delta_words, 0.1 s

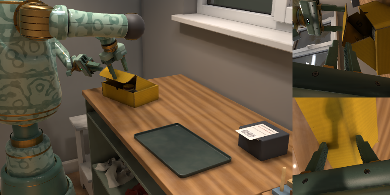R -128 459 1542, 25 94 22, 73 -34 60, 58. L -239 465 1660, 76 -7 -64, 37 86 34, 13. Base. Camera 605, -1 35 94, 100 3 0

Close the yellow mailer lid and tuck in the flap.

R right 0 tipaway 0 close 1 L right 2 up 4 away 9 tipnear 8 ccw 4 tipleft 11 close 5 B500500500
